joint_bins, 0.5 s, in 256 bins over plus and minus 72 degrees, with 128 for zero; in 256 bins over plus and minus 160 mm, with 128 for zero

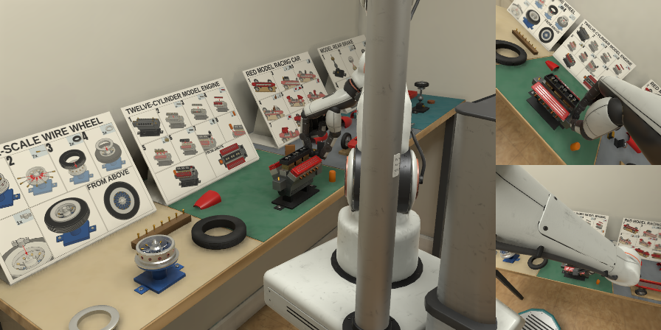R joints 49 18 111 35 65 -129, 503 -277 117, 7 5 -100, 87 49 8, 2, tips 21 50 176, 22 84 177, 9 64 90, -14 61 79, -31 59 72. Torso joints 527. Base. Camera -469 675 641, 75 -54 -38, -60 -80 -5

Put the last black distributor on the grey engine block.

128 128 128 128 128 128 8 126 113 133 126 143 133 128 128 128 128 128 128 128 128 128 128 128 128 128
